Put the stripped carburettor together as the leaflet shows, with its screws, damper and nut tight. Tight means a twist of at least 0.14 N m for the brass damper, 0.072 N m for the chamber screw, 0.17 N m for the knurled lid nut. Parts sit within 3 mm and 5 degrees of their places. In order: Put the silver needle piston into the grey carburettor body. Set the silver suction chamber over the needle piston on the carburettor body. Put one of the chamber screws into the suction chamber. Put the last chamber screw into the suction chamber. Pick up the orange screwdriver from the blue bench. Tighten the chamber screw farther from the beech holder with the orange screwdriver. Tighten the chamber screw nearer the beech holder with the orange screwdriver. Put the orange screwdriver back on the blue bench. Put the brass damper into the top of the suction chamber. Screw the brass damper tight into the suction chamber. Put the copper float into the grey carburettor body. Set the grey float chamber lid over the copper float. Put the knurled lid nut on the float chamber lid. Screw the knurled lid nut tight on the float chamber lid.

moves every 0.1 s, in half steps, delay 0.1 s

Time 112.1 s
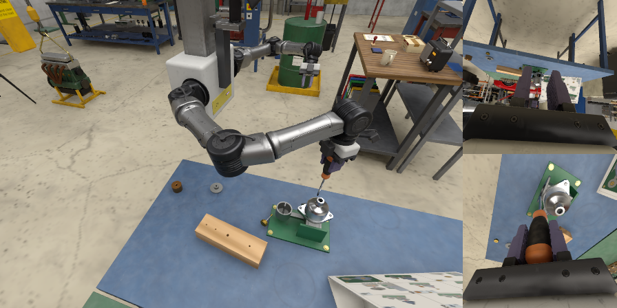C544 R576628365501600499538499408029e497601354 L599637517485582444597500474026e565616612

R471500498502422499500
R471498498502422499500
R471500498500422500500
R473500497498422501500
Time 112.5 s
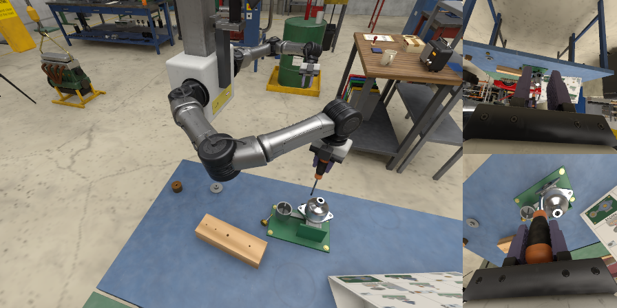C544 R570628365501600501583500444029e492602351 L599637517485582444597500474026e565616612

R474500494500422500500
R479500487500422500500
R482502480500422500500
R485502478500422500500
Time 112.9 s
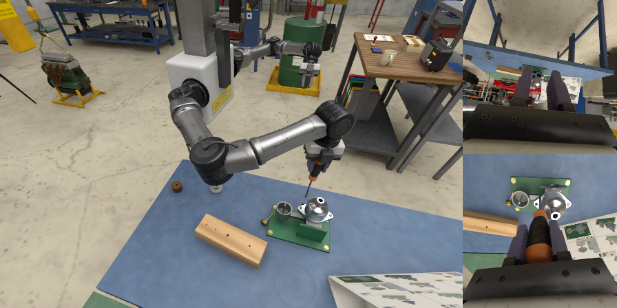C544 R564628362500600500600500498029e487604349 L599637517485582444597500474026e565616612

R485502478500420500500e483496494
R484502477500422500500
R485502478500424500500
R488502479500434500500
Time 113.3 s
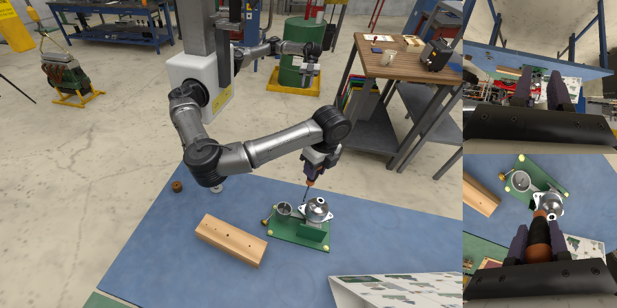C544 R561629358500600501585499553029e483604347 L599637517485582444597500474026e565616612

R491500484498448501500
R495500491498472501500
R499500498500490500500
hold
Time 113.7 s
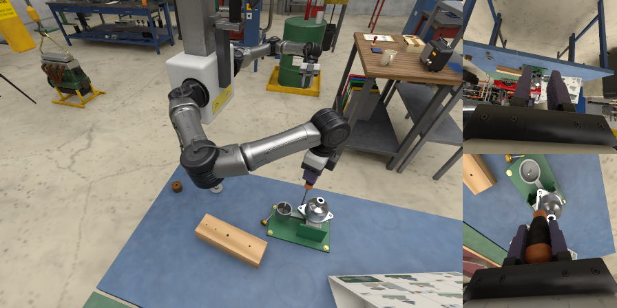C544 R560629355500600500564500576029e481604347 L599637517485582444597500474026e565616612

hold
R500508500
R498516501
R499518503
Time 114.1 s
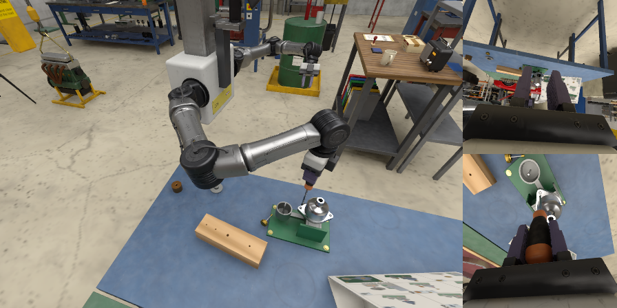C544 R560630355500600500564500577029e481604346 L599637517485582444597500474026e565616612

R501514502
R500512500
R499510498500508500500
R500508500500546500500
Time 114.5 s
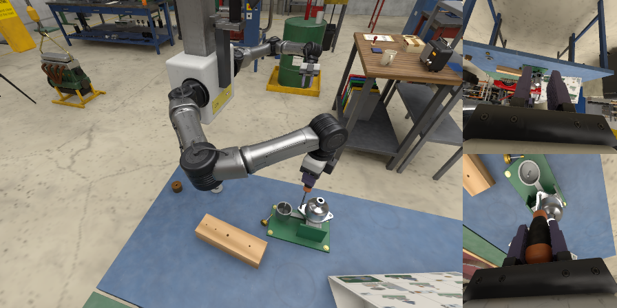C544 R560633355500600500565500576029e481606346 L599637517485582444597500474026e565616612

R501508502500586500500
R501508502500608500500
R500508500500612500500
R500506500500612500500e497498499
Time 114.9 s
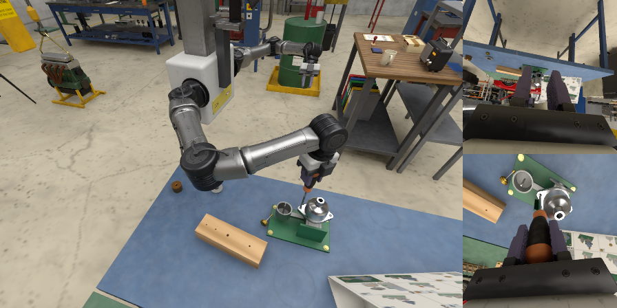C544 R560633355500600500597500524029e481606346 L599637517485582444597500474026e565616612

R501506502500612500500
R501506502500612500500
R500506500500614500500
R500506500500614500500
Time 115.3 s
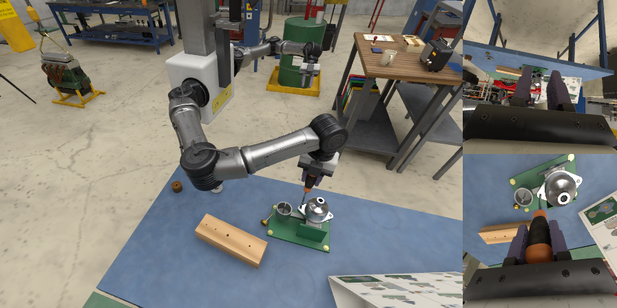C544 R560633356500600500584500446029e481606346 L599637517485582444597500474026e565615612

R500506500500612500500e500498500
R500506500500612500500
R500506500500612500500
R500506500500614500500
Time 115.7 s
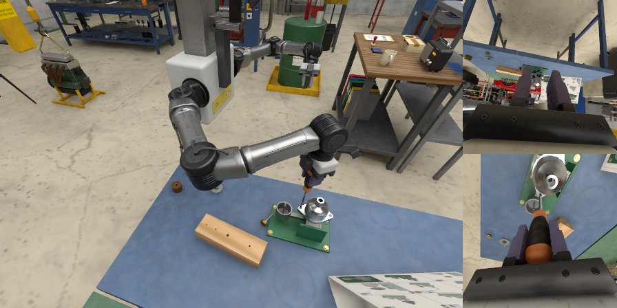C544 R560633355500600500517500401029e481606346 L599637517485582444597500474026e565616612

R500506500500612500500
R500506500500612500500e500496500
R500506500500612500500
R499506498500614500500
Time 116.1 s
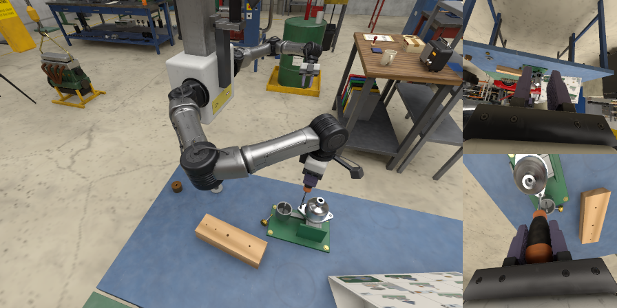C544 R560633355500600500439500420029e481605346 L599637517485582444597500474026e565616612

R499506498500614500500
R500508500500612500500
R498508501500612500500
R498508501500612500500
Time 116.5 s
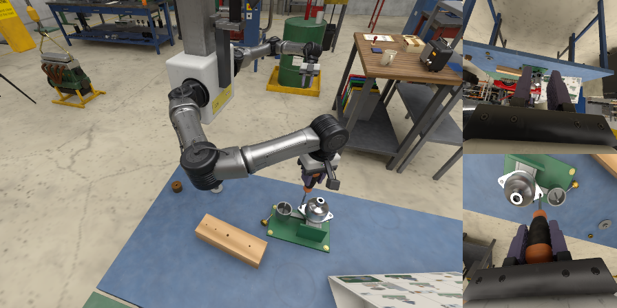C544 R560633355500600500400500490029e481605346 L599637517485582444597500474026e565616612

R498508501500612500500e497496499
R498508501500612500500
R498506501500606500500
R498498501500568500500
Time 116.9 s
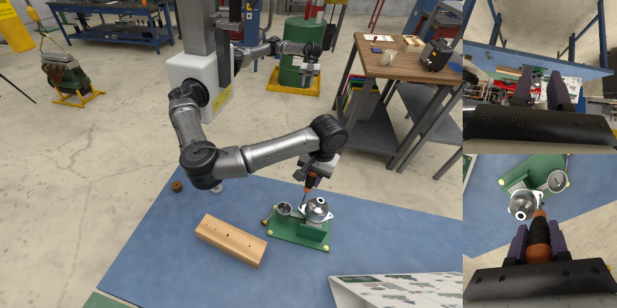C544 R560633355500600500425500566029e481605346 L599637517485582444597500474026e565615612

R500490500500518500500
R500488500500456500500
R502492499500406500500
R502500499500382500500
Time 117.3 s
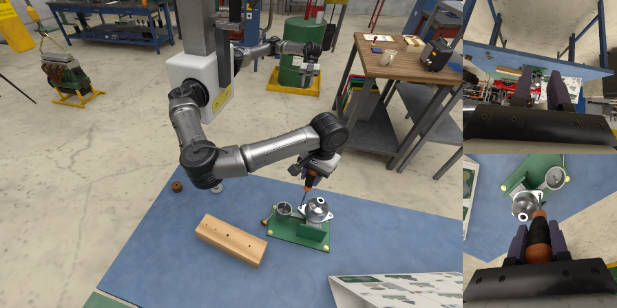C544 R560632355500600500422500563029e481604346 L599637517485582444597500474026e565615612

R501500502500378500500
R501500502500380500500
R503498501500380500500e503494501
R502500499500378500500
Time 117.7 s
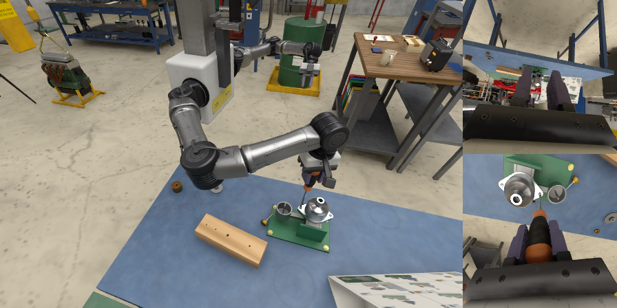C544 R560632355500600500402500480029e481605346 L599637517485582444597500474026e565615612

R500498500500378500500
R498500501500380500500
R501500502500378500500
R501500502500378500500
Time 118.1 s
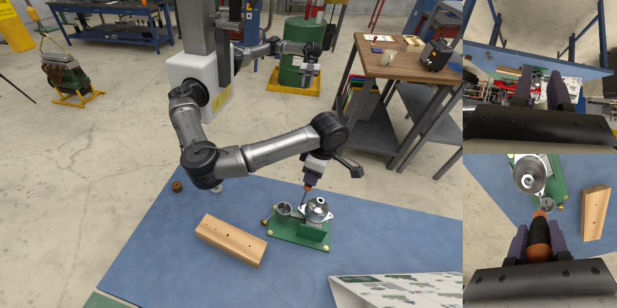C544 R560632355500600500455500411029e481605346 L599637517485582444597500474026e565615612

R501500502500378500500
R498500501500380500500
R498500501500380500500e500496500
R500500500500378500500
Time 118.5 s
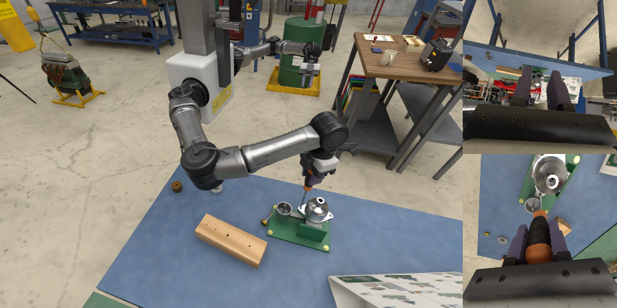C544 R560632356500600500541500409029e481606346 L599637517485582444597500474026e565615612

R499498498500378500500
R499498498500378500500
R498500501500378500500
R498500501500380500500
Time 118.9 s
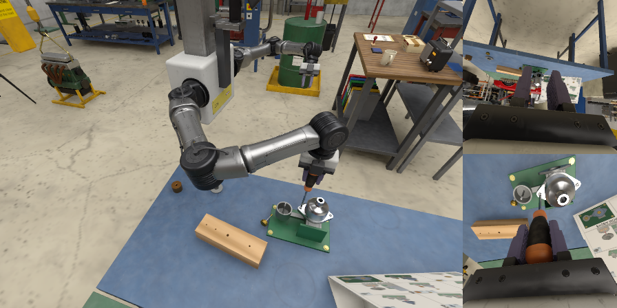C544 R560632355501600500597499475029e481606346 L599637517485582444597500474026e565616612

R499500498501380502500e503496501
R499500498501378502500
R500500500500386500500
R500500500500428500500
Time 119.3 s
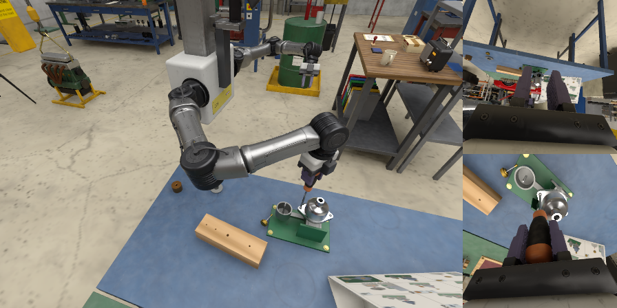C544 R560632355500600501580500560029e481606346 L599637517485582444597500474026e565616612

R500500500500474500500
hold
hold
R499508498500500500500
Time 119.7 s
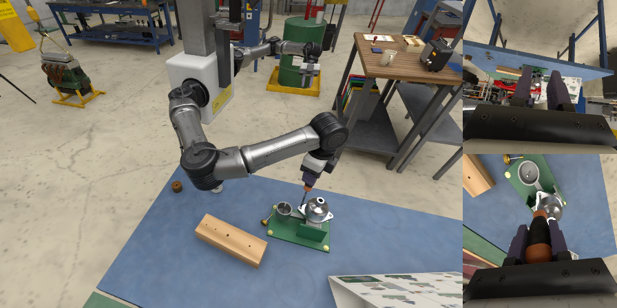C544 R560632355500600500566500575029e481606346 L599637517485582444597500474026e565616612

R499514498500508500500
R500512500500548500500
R501508502500594500500
R501506502498618501500
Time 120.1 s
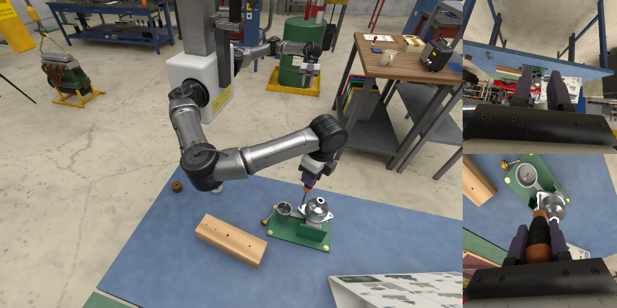C544 R560633355500600501582500558029e481607346 L599637517485582444597500474026e565616612

R501506502500622500500e500496500
R500506500500622500500
R500506500500622500500
R500506500498624501500
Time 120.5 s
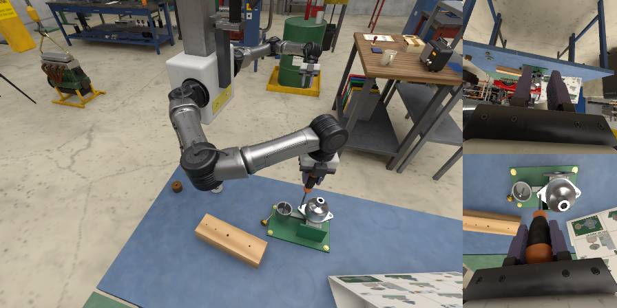C544 R560633355500600501596500473029e481606346 L599637517485582444597500474026e565616612

R500506500498624501500
R500506500498622501500
R500506500500622500500e497498499
R500506500500622500500
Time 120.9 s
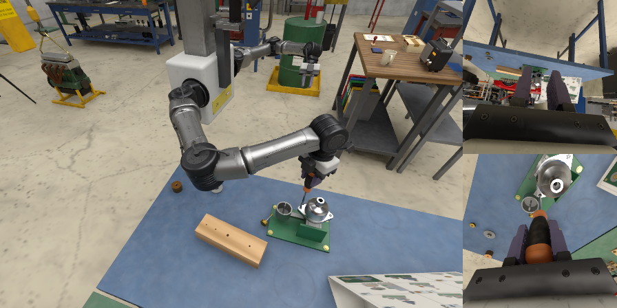C544 R560633355500600500539500408029e481606346 L599637517485582444597500474026e565616612

R500506500498622501500
R500506500498624501500
R499506498500624500500
R499506498500622500500
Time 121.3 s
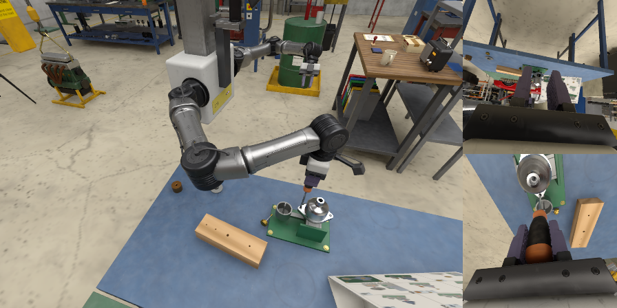C544 R560633355500600500453500412029e481606346 L599637517485582444597500474026e565615612

R499508498500622500500e500496500
R500508500498622501500e500494500
R498508501500622500500e497498499
R498508501500622500500
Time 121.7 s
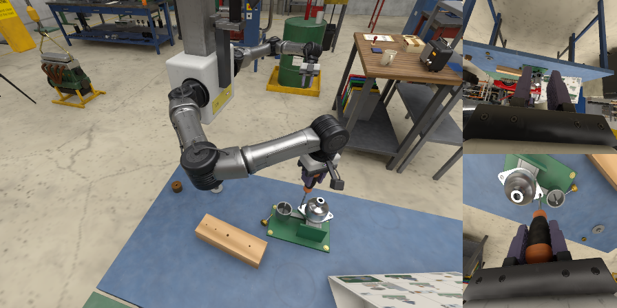C544 R560633355500600500402500481029e481605346 L599637517485582444597500474026e565616612

R498508501500624500500
R498508501500624500500
R498506501500614500500
R498498501500572500500
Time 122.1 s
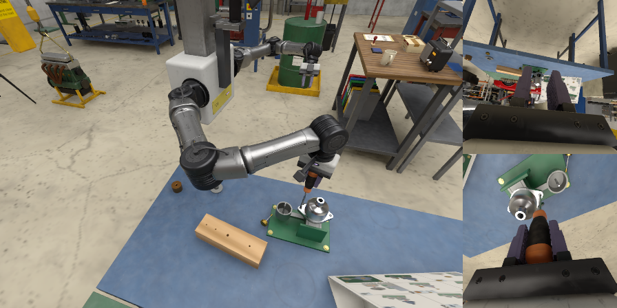C544 R560633355500600500424500565029e481605346 L599637517485582444597500474026e565616612

R501490502500520500500
R500488500500456500500
R502494499500406500500
R502498499500384500500
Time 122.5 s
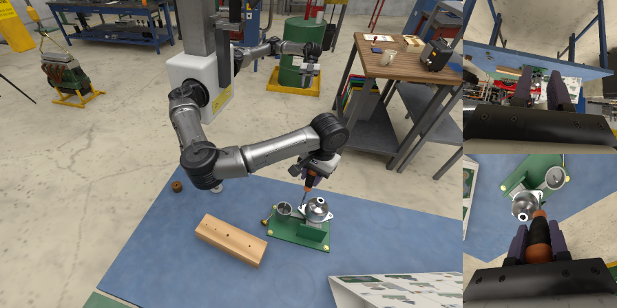C544 R560632355500600500422500563029e481605346 L599637517485582444597500474026e565616612

R501500502500380500500e503496501
R501500502500378500500
R500498500500378500500
R500500500500380500500
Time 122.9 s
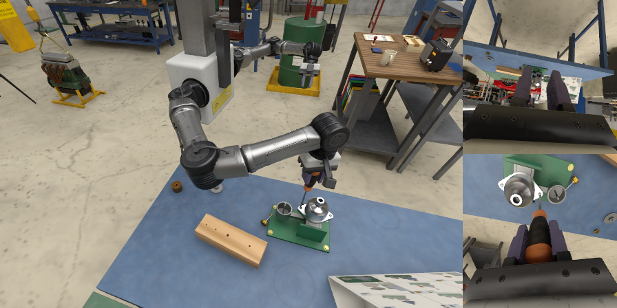C544 R560632355500600500402499479029e481605346 L599637517485582444597500474026e565616612

R501500502500380500500
R501500502500378500500
R501498502502378499500e500494500
R500500500502378499500
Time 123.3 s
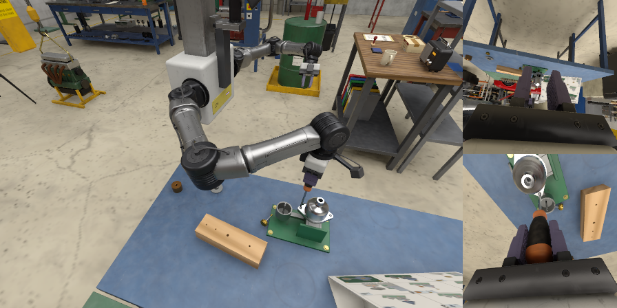C544 R560632355500600500455500411029e481606347 L599637517485582444597500474026e565616612

R500498500500378500500
R500500500500380500500
R501500502500380500500
R498500501500378500500
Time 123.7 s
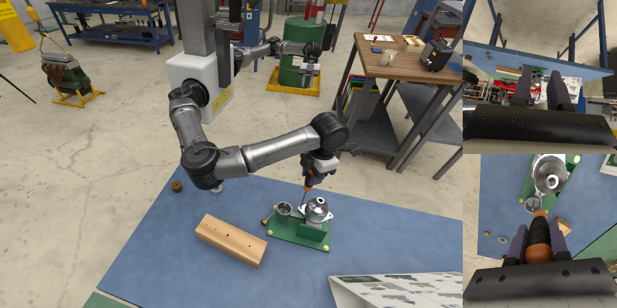C544 R560632355500600500541500409029e481605347 L599637517485582444597500474026e565616612

R498500501500378500500
R497500499500380500500
R499500498500378500500e497498499
R499500498500378500500
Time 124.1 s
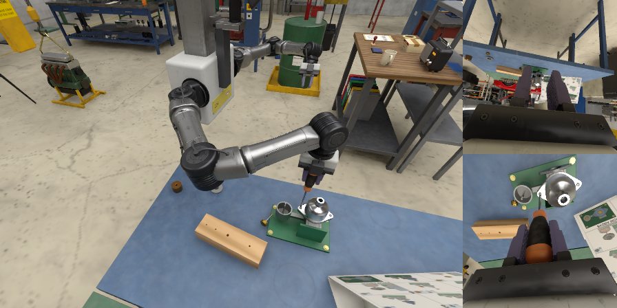C544 R560632356500600500597500475029e481606346 L599637517485582444597500474026e565616612

R500498500500378500500
R500500500501380502500
R499500498500388500500
R499500498500428500500
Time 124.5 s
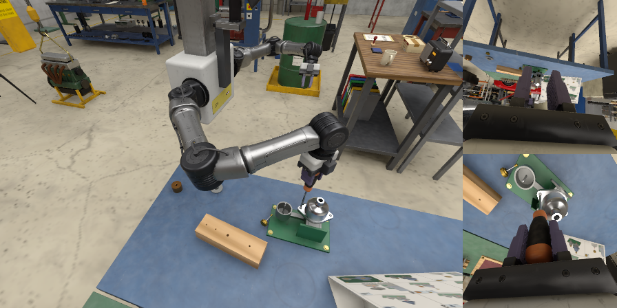C544 R560632355500600500580500559029e481606346 L599637517485582444597500474026e565615612

R500498500500472500500
hold
hold
R500510500
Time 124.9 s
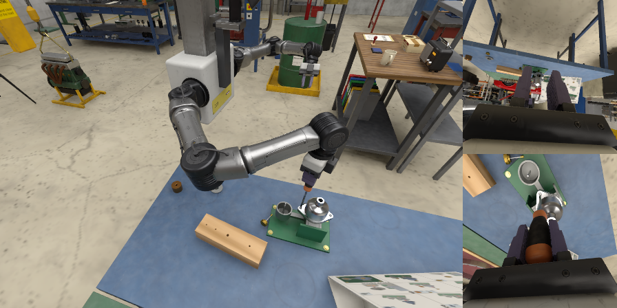C544 R560632355500600500566500576029e481606346 L599637517485582444597500474026e565615612

R500516500500508500500
R500514500500550500500
R500508500500594500500e500496500
R501508502500616500500e497494499
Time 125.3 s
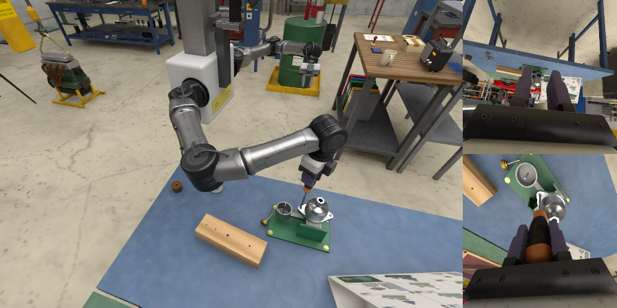C544 R560633355500600500582500558029e481607346 L599637517485582444597500474026e565615612

R500508500500622500500
R501508502498624501500
R501508502498624501500
R500508500499622498500
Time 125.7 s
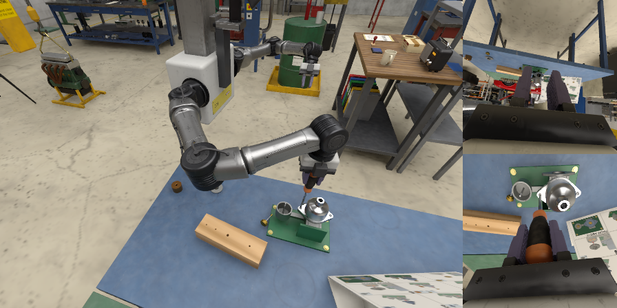C544 R560633355500600500596500473029e481606346 L599637517485582444597500474026e565616612

R500508500499622498500
R500508500500622500500
R500508500498622501500
R500508500498624501500e500496500
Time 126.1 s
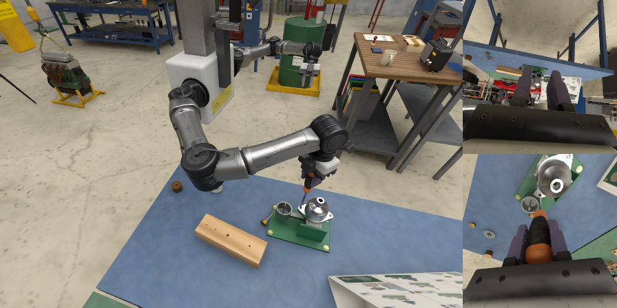C544 R560633355500600500540500408029e481607346 L599637517485582444597500474026e565616612

R500508500498624501500
R499508498500622500500
R499508498500622500500
R498508501498622501500
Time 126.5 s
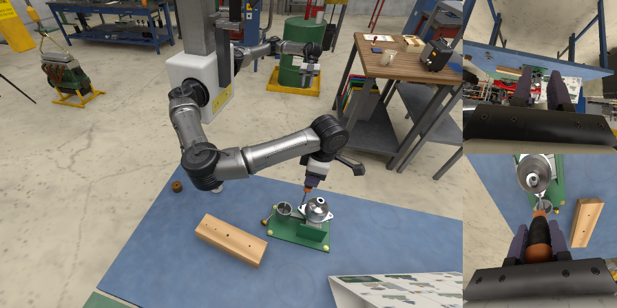C544 R560633355500600500453500412029e481606346 L599637517485582444597500474026e565615612

R498508501498624501500
R498508501498622501500
R497508499500622500500e497496499
R498508501500622500500
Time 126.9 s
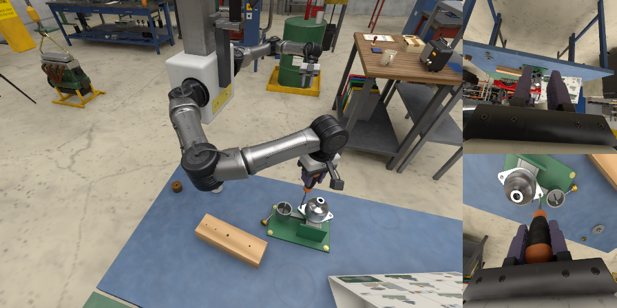C544 R560633355500600500402500481029e481607346 L599637517485582444597500474026e565615612

R498508501498624501500
R498508501498624501500
R498506501500614500500
R498498501500572500500
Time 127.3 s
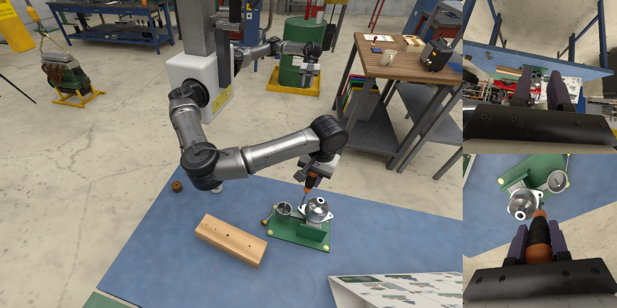C544 R560633355500600500424500565029e481606346 L599637517485582444597500474026e565616612

R498492501500520500500
R500490500500456500500
R502494499500406500500
R502498499500384500500
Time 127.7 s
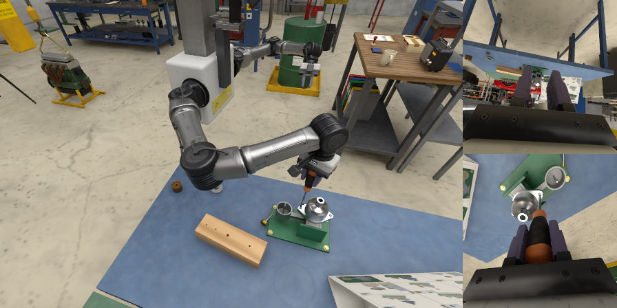C544 R560632355500600500422500563029e481606346 L599637517485582444597500474026e565616612

R500500500500380500500e500494500
R501500502500378500500
R501498502500378500500
R501498502500378500500
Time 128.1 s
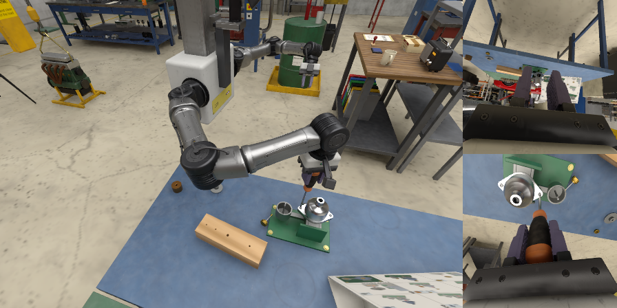C544 R560632355499600500402500479029e481605346 L599637517485582444597500474026e565615612

R500500500500380500500
R500500500500380500500
R500500500500378500500
R501500502500378500500
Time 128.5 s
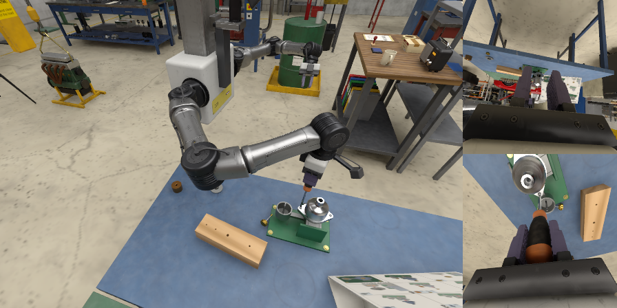C544 R560632355500600500455499411029e481606346 L599637517485582444597500474026e565615612

R501500502502378499500e500496500
R501500502502378499500
R499498498500380500500
R497500499500380500500
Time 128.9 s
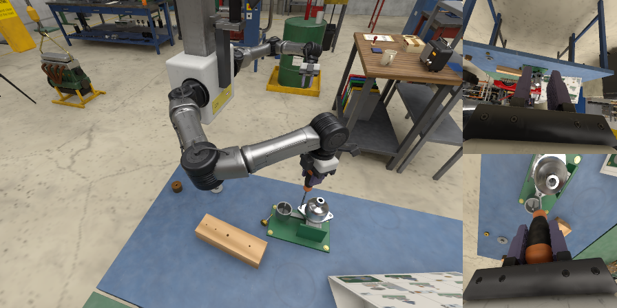C544 R560632355500600500541500409029e481606346 L599637517485582444597500474026e565616612

R498500501500378500500
R500500500500378500500
R500498500500378500500
R500500500500378500500e500496500
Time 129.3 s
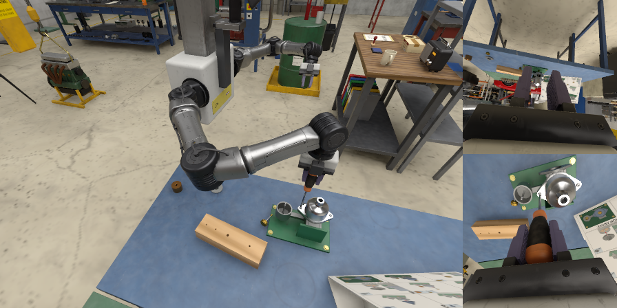C544 R560632355500600500597500475029e481606346 L599637517485582444597500474026e565616612

R499500498500380500500
R499498498500380500500
R499500498500386500500
R500500500500428500500
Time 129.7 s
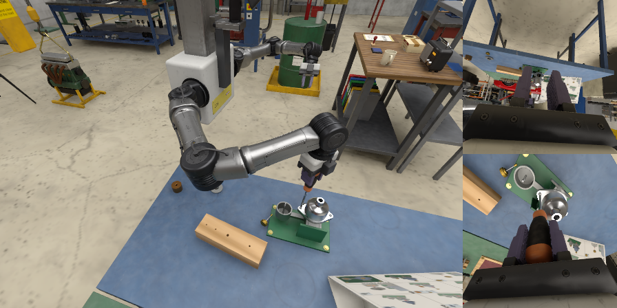C544 R560632355500600500580500560029e481606346 L599637517485582444597500474026e565616612

R500500500500474500500
hold
R500500500500500500500
hold
R500508500
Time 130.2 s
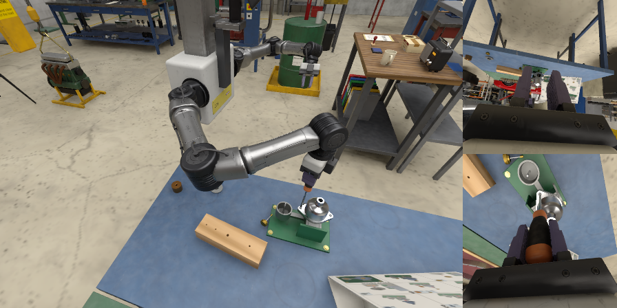C544 R560632355500600500566500575029e481607346 L599637517485582444597500474026e565616612

R500514500500508500500
R500512500500548500500
R500508500500594500500
R500506500500618500500e500494500
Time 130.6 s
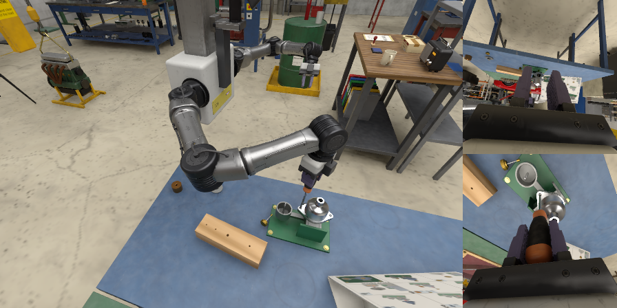C544 R560633355500600500582500558029e481607346 L599637517485582444597500474026e565616612

R500506500500622500500
R500506500500622500500
R500506500498622501500
R501506502498622501500
